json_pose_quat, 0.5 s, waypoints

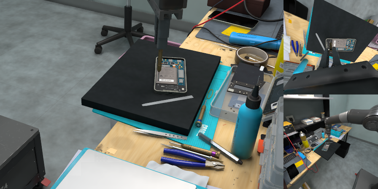R 787 31 142, -1 0 -100, -61 80 1, 13. Camera 1056 -688 532, -32 76 -57, 91 42 4
{"arm": {"position": [0.787, 0.031, 0.142], "rotation": [0.002, 0.320, -0.948, -0.003], "gripper": 0.013}}

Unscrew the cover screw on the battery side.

{"arm": {"position": [0.788, 0.032, 0.137], "rotation": [0.005, 0.206, -0.978, -0.003], "gripper": 0.009}}
